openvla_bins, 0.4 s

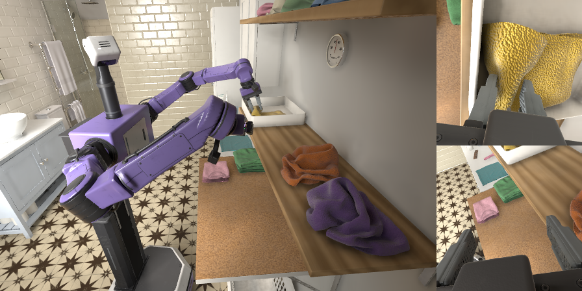R 43 -50 664, 24 3 97, 97 8 -24, 94. L 194 -188 1137, 37 81 46, 93 -35 -13, 32. Base. Camera 1647, -3 -88 -47

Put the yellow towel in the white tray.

128 128 128 128 128 128 255 119 103 111 127 129 126 87 128 128 128
